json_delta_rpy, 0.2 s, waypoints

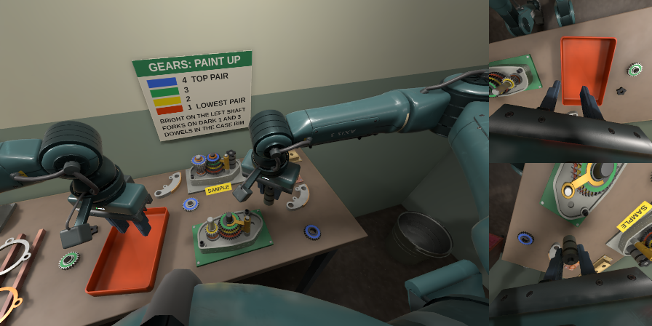R 393 -169 104, 18 -16 -97, 68 73 0, 26. L 373 137 115, 1 -1 -100, 40 92 -1, 39. Base. Camera 109 -23 499, 70 -20 -69, -27 -96 0

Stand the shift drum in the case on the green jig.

{"right": {"position": {"x": -24.6, "y": 41.3, "z": -4.0}, "rotation": {"roll": 0.0, "pitch": 0.2, "yaw": 0.0}, "grip": 0.00}, "left": {"position": {"x": 7.5, "y": 51.8, "z": -9.0}, "rotation": {"roll": 0.6, "pitch": 0.3, "yaw": 3.5}}}
